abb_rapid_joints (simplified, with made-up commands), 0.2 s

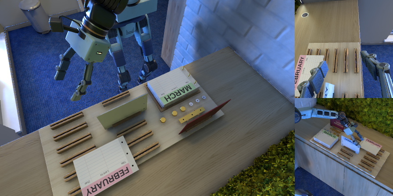R joints 13 37 -22 78 -30 45 64, 562 -449 290, 9 -67 -73, -97 -23 9, 82. Torso joints 390. Base. Camera 905 -379 687, -41 26 -87, 49 87 3
MoveAbsJ [13.2,36.7,-21.9,77.9,-30.1,44.7,64.3], v10, fine, tool0;
g_MoveTo 81.9;
Set_torso [389.7];
Set_base [0.0,0.0,0.0];

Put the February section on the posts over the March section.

MoveAbsJ [21.0,34.3,-15.6,79.8,-22.7,37.5,57.6], v200, fine, tool0;
Set_base [0.2,0.0,0.0];
